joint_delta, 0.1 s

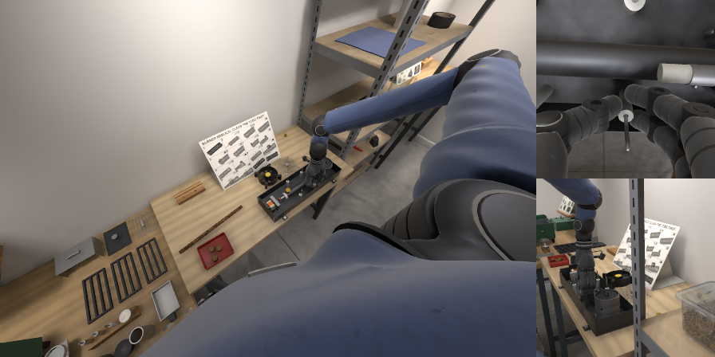R joints 89 65 -125 114 -63 -14 -147, 517 -484 901, -10 -7 -99, 23 -97 5, 4, tips 0 -15 176, 15 8 176, -15 15 178. Torso joints 919. Base. Head -24 55. Camera 122 -39 1724, 52 -23 -82, -41 -91 0

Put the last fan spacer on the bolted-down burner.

R500500500500501500500503t500498500i500502500m500502500 B500500500
